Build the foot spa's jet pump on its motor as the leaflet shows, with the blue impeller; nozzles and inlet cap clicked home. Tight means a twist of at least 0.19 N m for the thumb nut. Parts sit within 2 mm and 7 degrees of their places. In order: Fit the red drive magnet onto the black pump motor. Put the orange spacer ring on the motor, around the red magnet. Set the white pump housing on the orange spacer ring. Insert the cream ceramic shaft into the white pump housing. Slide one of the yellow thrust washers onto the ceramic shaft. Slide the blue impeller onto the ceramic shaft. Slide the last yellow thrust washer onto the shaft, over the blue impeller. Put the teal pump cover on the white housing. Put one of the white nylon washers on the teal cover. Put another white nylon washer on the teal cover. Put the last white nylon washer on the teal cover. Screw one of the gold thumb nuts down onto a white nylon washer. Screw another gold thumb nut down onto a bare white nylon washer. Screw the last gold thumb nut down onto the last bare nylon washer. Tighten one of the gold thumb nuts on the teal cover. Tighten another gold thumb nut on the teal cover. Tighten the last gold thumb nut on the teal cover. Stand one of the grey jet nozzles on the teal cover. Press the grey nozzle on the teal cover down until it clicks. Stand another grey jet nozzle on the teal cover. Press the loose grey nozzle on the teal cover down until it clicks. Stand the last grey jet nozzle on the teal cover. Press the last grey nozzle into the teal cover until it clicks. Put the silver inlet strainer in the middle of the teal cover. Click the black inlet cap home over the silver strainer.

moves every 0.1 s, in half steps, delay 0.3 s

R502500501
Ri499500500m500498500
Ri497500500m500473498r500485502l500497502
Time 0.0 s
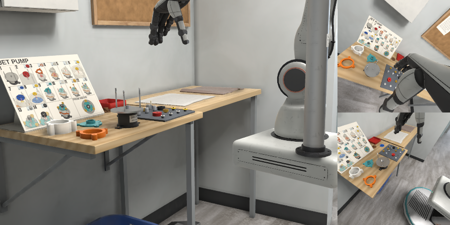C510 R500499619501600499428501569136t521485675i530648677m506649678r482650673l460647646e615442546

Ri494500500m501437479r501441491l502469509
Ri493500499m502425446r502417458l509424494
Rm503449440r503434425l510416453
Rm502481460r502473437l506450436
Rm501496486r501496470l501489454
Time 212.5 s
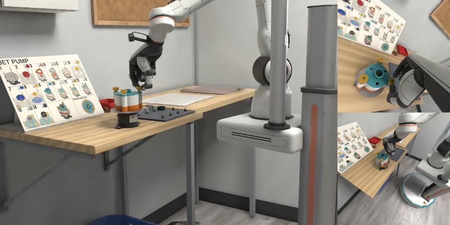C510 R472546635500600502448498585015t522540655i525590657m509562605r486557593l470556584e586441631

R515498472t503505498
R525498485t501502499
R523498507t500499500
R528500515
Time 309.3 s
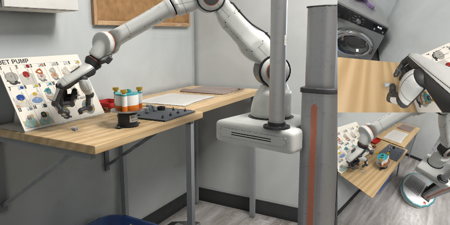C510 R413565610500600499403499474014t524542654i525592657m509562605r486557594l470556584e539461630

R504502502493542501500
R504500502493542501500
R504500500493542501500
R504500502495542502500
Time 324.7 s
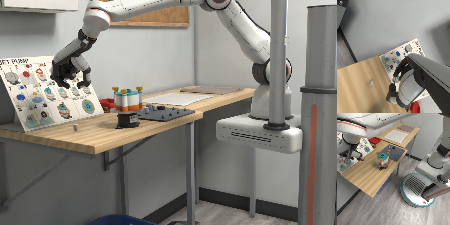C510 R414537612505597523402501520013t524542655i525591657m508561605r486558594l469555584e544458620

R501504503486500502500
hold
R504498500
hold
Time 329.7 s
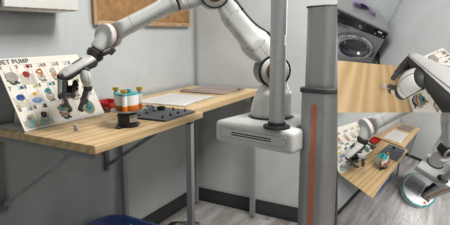C510 R414558610497600499408497460007t521546676i522586678m509562606r486557594l470556584e541459632

R503512499498494499500
R502510501
R502508501500498500500
R503508499500498500500
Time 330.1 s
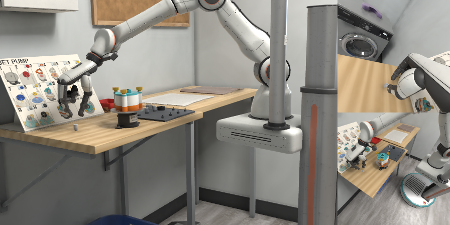C510 R414562610497600498412496452007t521546676i522586678m509562606r486557594l470556584e539461633

R503508499499498502500
R504508500499498502500i500501500
R504506502500498500500
hold
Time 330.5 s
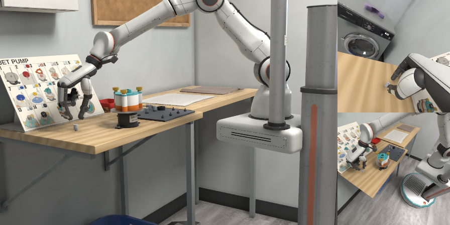C510 R414565609497600498413496451007t521546676i522586678m509562606r486557594l470556584e538462633

R503500499
R503498499
hold
hold
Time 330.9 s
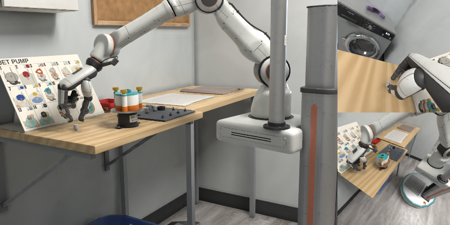C510 R414566610497600498414496450007t521546676i522586678m509562606r486557594l470556584e537462633

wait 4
R502514501
R502526501
R503528499
R503518499
R504510500
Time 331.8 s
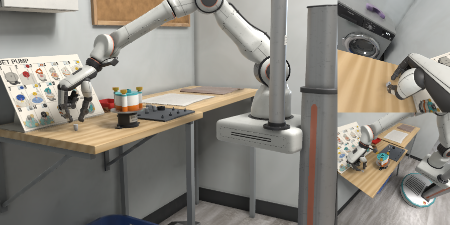C510 R414568610497600498414496450007t521546676i522586678m509562606r486557594l470556584e536464633

hold
hold
hold
R502498501m499500500
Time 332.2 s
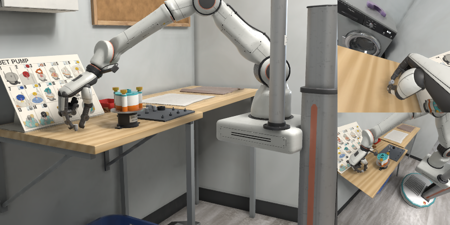C510 R414572610497600498414496450007t521546676i522586678m509562606r486557594l470556584e535464633

R500498500
hold
Ri500501500
hold
Ri501501500
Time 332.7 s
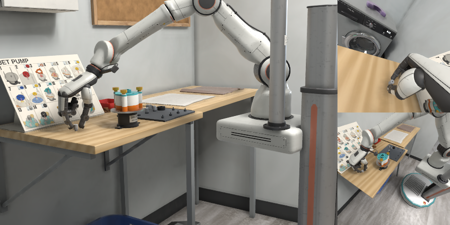C510 R414572610497600498414496450007t521546676i523586677m508563606r486557594l470556584e535465633

hold
Rt500504500i501498501
hold
Rt500504500i500497500
Rt500504500i500495500
Rt500504500i500495500
Rt500501499i499498499m500499499r500500499
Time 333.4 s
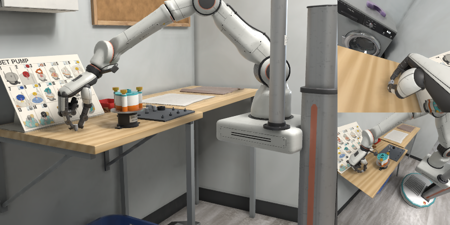C510 R414572610497600498414496450003t521549676i524584678m508562606r486557594l470556584e535465633

Rt500503499i499497498m500499496r500501497l500500497
Rt500506498i500495498m501500495r500500496l501500496
Rm501500495r500500496
Rt501506499i500496499m501500496r500501496l500501497
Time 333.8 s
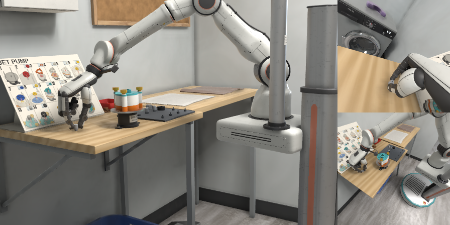C510 R414572610497600498414496450001t521550677i523582678m508562604r486557593l470556584e535464633

hold
hold
Ri501495499m500500498r499501499l501500499
hold
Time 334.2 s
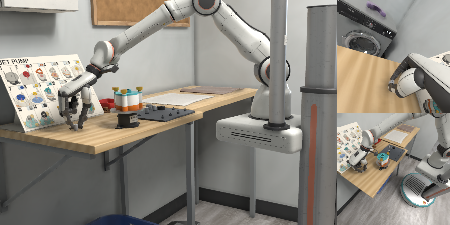C510 R414572610497600498414496450001t521551677i523583678m509562599r486558588l470557579e535464633

hold
hold
hold
hold
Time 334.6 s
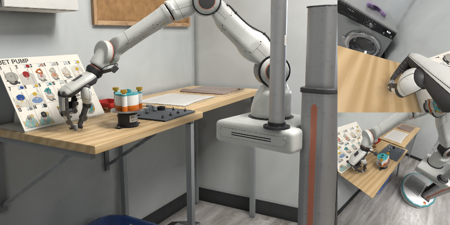C510 R414572610497600498414496450001t521551677i523583679m509562597r486559587l470557578e535464633

R503490499
R503478499
R502456501
R504432502
R512412503
R526404506t499505499r500500499
R546414510
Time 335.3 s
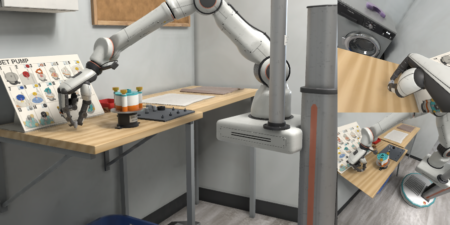C510 R414566610497600497414496450001t521551677i523583679m509562597r486559587l470557578e538462633

R566428515
R581444520
R591458523
R595466524
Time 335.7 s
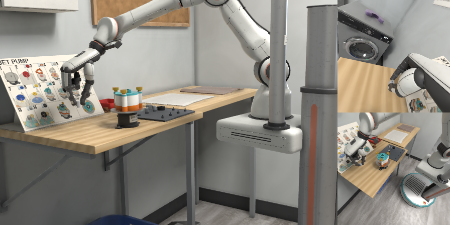C510 R421547611496600497414495450001t520551677i523583679m509562597r486558586l470557578e551453634

R595466523
R597466523
R595468524
R591480523
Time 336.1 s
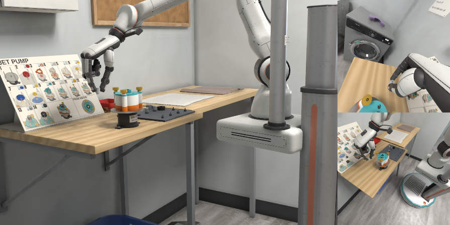C510 R440538616495600497414494450001t520551677i523583679m509562597r486558586l470557578e571444635

R585502522t502505499
R563524516
R532536508
R507532503
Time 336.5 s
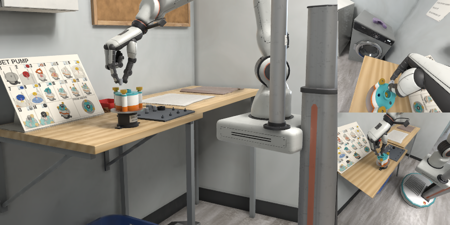C510 R460532621495600497414494450001t520551677i523583679m509562597r486558586l470557578e590440634

R502518501
hold
hold
hold
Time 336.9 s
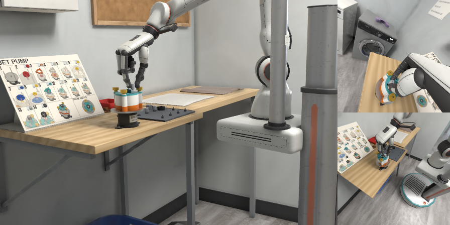C510 R466539622496600497414496450001t521551677i523583679m509562597r486558586l470557578e591440634

R500500500502500496500
R500502500503500495500
R502506501
R502506501
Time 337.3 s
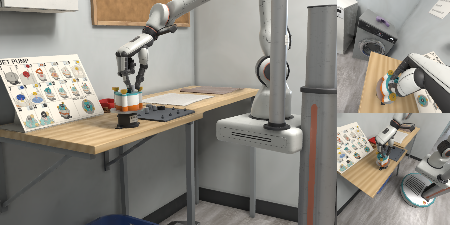C510 R466539622498600498414497450001t521550677i523582679m509562597r486558586l470557578e590440634

hold
hold
hold
Rt500503499i500498499
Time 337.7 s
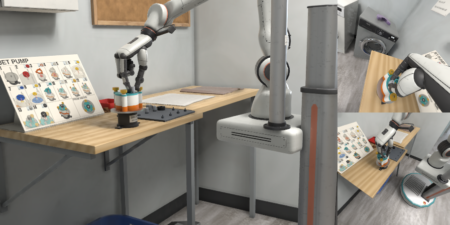C510 R466540622499600499414499450001t521550677i523582678m509562597r486558586l470557578e589440634

Rt500501500i500500501
Rt500499500i500501500
Rt500498500i500501500
R504500502t500497500i500502499
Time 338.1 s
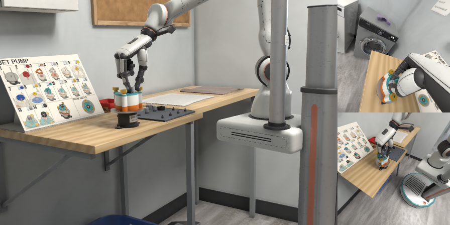C510 R466540622499600499414499450001t520550677i523583679m509562597r486558586l470557578e589440634

Rt500497500i499503500
Rt501495500i499505500m500500503r500500503l500500502
Rr500498504
Rt501498500m500500503r500498504l500500502
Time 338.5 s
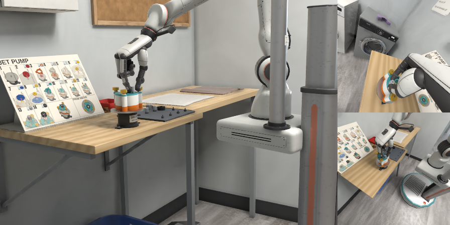C510 R466541622499600499414499450005t520547677i523585678m509562597r486558586l470557578e589440634

Rm500500503r500500503l500500502
Rt500501499m500500503r500500503l500500502
Rm499500503r500500503l500500502
Rm499500503r500500502l501500502
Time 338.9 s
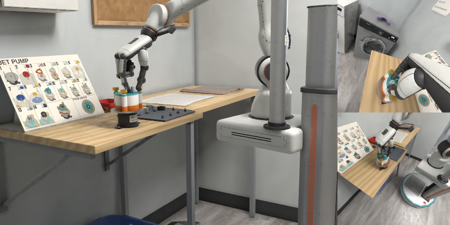C510 R466540622499600499414499450011t521544677i522589679m509562601r486557591l469557581e589440634

hold
Rl501499501
Rl500499501
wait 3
R504496502
R504488502
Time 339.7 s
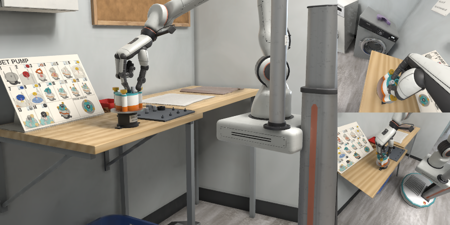C510 R466540622499600499414499450010t521545676i522589679m508562605r486557594l469555584e589440634

R504478502
R502474501
R501478503
R502486501
hold
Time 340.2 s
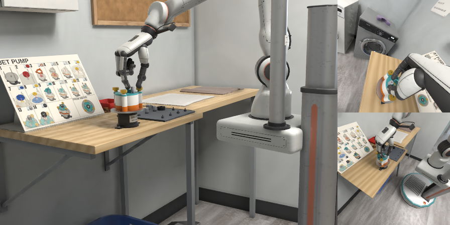C510 R467537622499600499414499450010t521545676i522589679m508562605r486557594l469555584e591440634

R502498501
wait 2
Rt500504500i501493499
R502498501
Ri501494500
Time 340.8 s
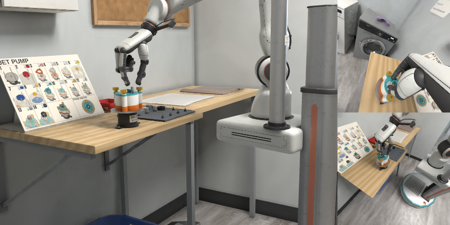C510 R467535622499600499414499450010t521545676i522589679m508562605r486557594l469555584e591440634

R499498502t500503500i500496500
Rt500503500i500496500
Rt500503500i500495500
R502498501t500504500i500496500
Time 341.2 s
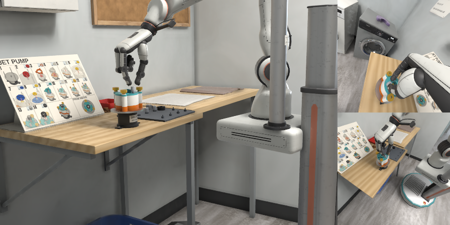C510 R466535622499600499414499450001t522549676i523581678m508562605r486557594l469555584e591440634

Ri500495500
Rt499504500
Rt499504500
R502504501t500504500
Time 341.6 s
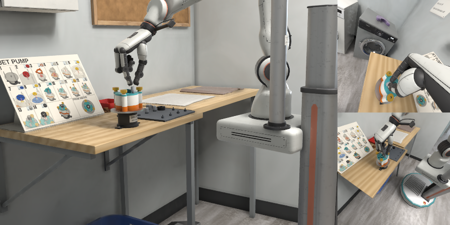C510 R466535622499600499414499450000t522553676i523576678m508562605r486557594l469555584e590440634

R502508501t500504500
R502510501t501508498i502490497m500500499r500500499l501500499
R502510501t501510496i502487496m501500495r500500496l501501496
R502512501t503523491i505475490
